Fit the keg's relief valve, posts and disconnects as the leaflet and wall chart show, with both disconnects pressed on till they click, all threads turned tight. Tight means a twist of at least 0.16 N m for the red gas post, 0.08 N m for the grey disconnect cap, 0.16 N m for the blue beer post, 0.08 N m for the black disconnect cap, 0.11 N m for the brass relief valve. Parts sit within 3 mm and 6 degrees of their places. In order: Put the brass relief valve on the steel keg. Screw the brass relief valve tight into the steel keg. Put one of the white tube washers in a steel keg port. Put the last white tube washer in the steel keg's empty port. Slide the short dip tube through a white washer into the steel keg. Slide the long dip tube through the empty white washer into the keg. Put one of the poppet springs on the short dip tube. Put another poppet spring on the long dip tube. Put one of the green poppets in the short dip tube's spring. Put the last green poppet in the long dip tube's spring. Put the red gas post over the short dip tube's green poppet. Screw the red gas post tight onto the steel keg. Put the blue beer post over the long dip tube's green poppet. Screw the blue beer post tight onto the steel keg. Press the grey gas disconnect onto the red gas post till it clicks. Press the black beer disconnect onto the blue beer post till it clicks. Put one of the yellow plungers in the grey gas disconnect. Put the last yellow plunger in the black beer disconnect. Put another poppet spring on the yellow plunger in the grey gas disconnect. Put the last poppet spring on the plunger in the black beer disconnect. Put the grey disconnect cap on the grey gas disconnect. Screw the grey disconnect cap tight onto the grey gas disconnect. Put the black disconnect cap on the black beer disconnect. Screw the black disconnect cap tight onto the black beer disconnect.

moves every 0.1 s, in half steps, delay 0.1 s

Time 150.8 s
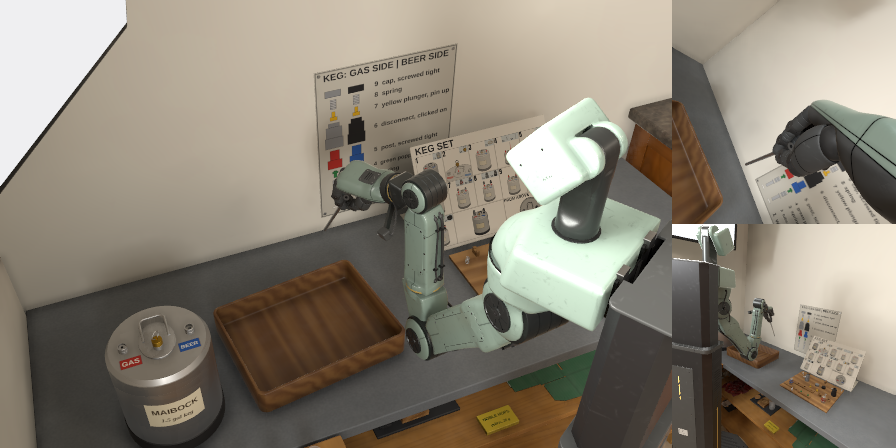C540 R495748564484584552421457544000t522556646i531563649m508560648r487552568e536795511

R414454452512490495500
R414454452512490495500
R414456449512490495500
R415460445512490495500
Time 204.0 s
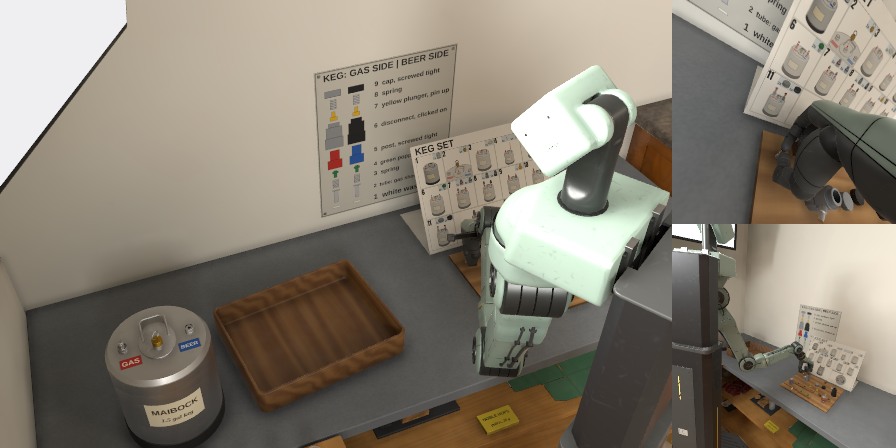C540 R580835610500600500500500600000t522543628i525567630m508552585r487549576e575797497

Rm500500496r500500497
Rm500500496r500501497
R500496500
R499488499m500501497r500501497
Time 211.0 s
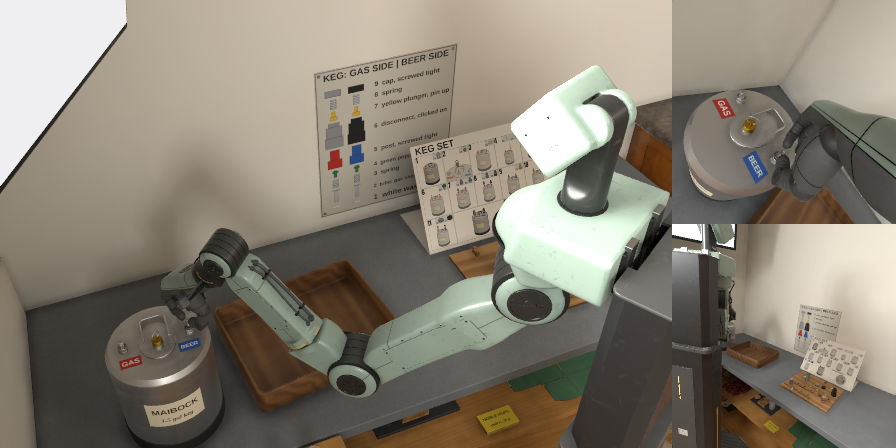C540 R416775503500600495423503564005t522539629i524574631m508552588r487549579e501777474

hold
R501498501
R515490508
R532484518500502500500
R558502534499506499500
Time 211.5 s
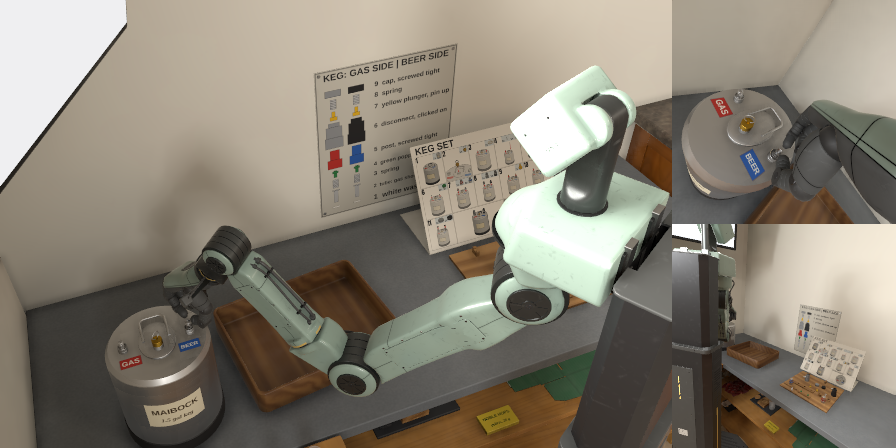C540 R418773505500600495423503564005t522539629i524574631m508552589r487549579e501777475

R579522547500508497500
R588534552501508499500
R591534552501508499500
R591534552501508499500
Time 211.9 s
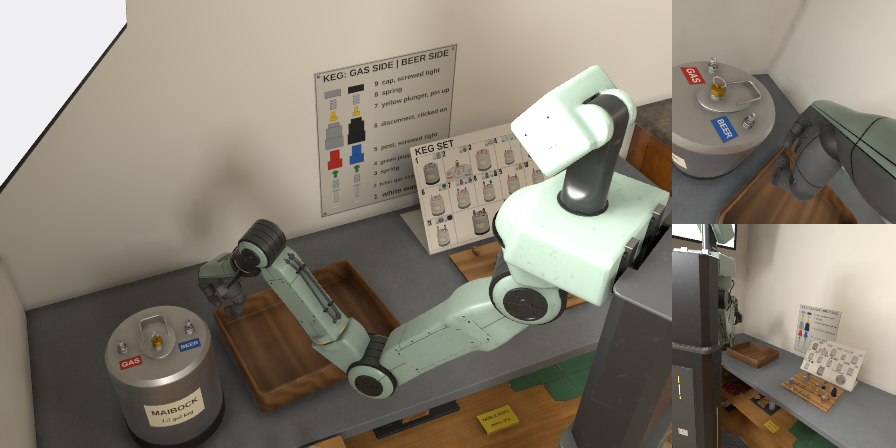C540 R436778515500600495427503569005t522539629i524574631m508552589r487549579e511784479

R588534552501508499500
R588534552500508497500
R589534550500508497500
R590532549501508499500
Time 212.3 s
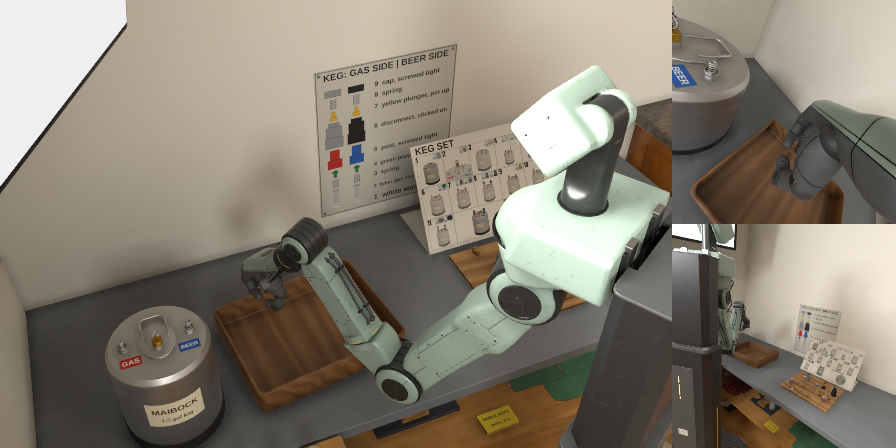C540 R456785526500600496432503573005t522539629i524574631m508552589r487549579e525792481

R592530548501508499500
R594528545501508499500
R596526540501508499500
R597524536501508499500
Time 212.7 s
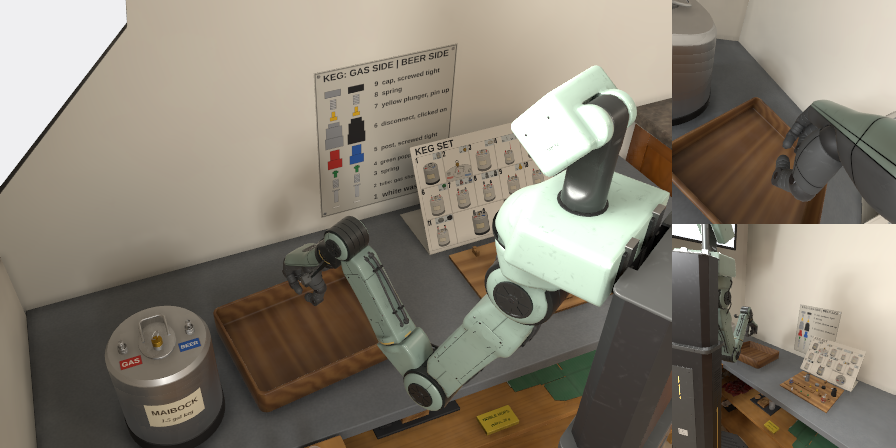C540 R479793538500600497437502577005t522539629i524574631m508552589r487549579e543799481

R599522533501508499500
R601520531500508497500
R602520530500508497500
R603518526501508499500
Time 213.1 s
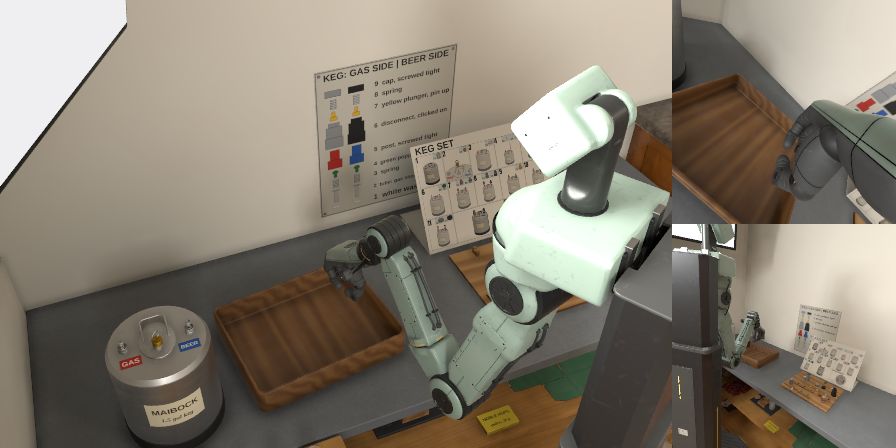C540 R499797544500600497441502581005t522539629i524574631m508552589r487549579e553802478

R603516523501508499500
R602514524501508499500
R602514524501508499500
R603516523500508497500
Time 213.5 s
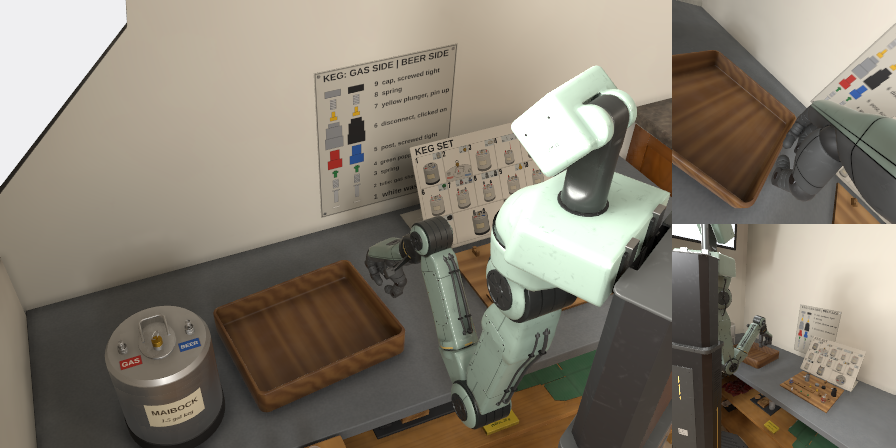C540 R522800550499600498446501584005t522539629i524574631m508552589r487549579e563804473

R603516523500508497500
R603516523501508499500
R602514524501508499500
R603514526500508497500
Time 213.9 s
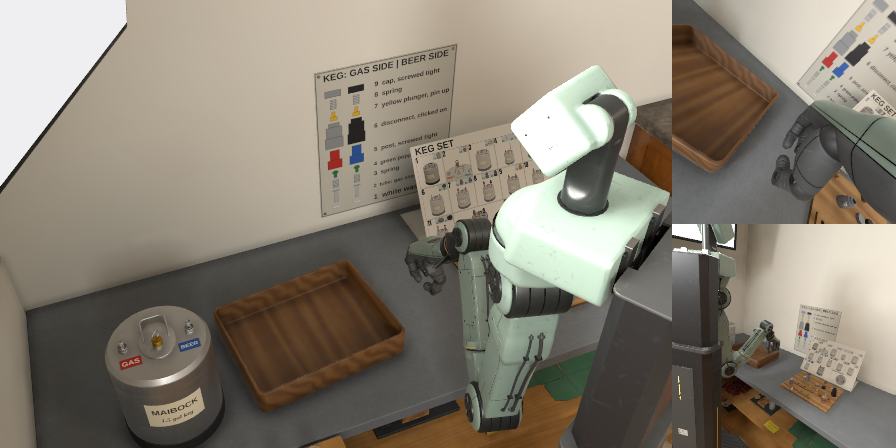C540 R545804555499600498451501587005t522539629i524574631m508552589r487549579e569805470

R603516526500510497500
R603516526501510499500
R605514524501508499500
R603514523500508497500
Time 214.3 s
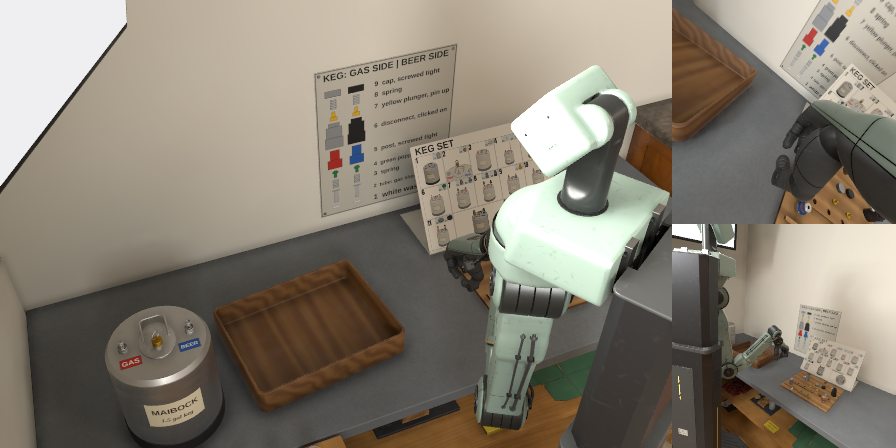C540 R569807560498600498457501590005t522539629i524574631m508552589r487549579e573805471

R602514524500508497500
R602514524501508496500
R603516526501508496500
R603516526501508499500
